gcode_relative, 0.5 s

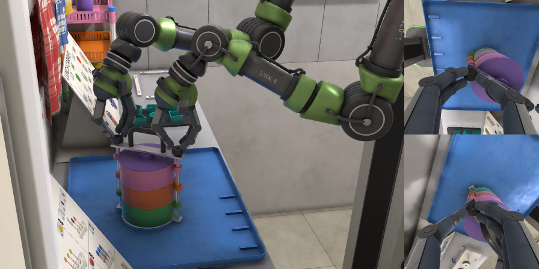R 636 -2 219, -1 0 -100, -86 -52 0, 13, tips 0 -15 146, 12 14 147, -12 15 147. L 506 73 218, -1 1 -100, 100 -6 -1, 12, tips 0 15 146, 12 -14 146, -12 -14 147. Base. Camera 660 1103 761, -18 -87 -45, -98 19 2

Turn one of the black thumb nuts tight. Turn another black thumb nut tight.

T1 G91 G1 X-0.4 Y-0.2 Z0.3
T1 M100 (middle) 0.0 -1.2 -1.2
T2 G91 G1 X0.1 Y-0.1 Z0.2 A0.0 B0.0 C0.0 S12.2
